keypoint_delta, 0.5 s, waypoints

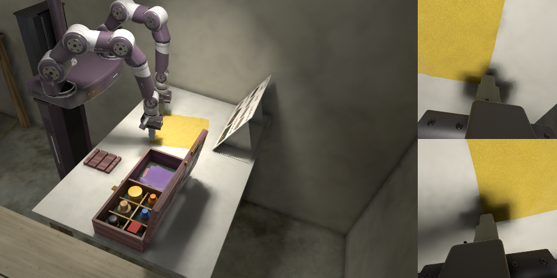R -167 1031 1161, 1 100 0, 99 -1 -15, 0. L -145 1034 1384, 1 100 0, -100 1 8, 0. Base. Camera 1060, 7 66 75, 99 -11 0

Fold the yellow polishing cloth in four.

R610460489458501505540500495 L615463483460500507543499494 B500500500
